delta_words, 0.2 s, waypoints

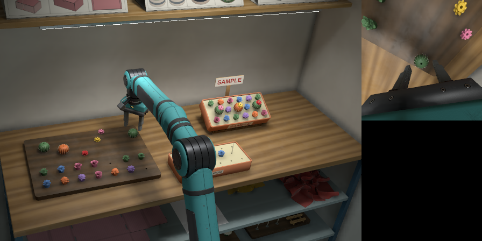R -96 1115 1671, -1 100 0, -93 0 37, 55. Base. Camera 1190, 5 54 84, 100 -10 0

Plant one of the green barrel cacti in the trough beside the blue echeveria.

R down 13 near 2 B500500500
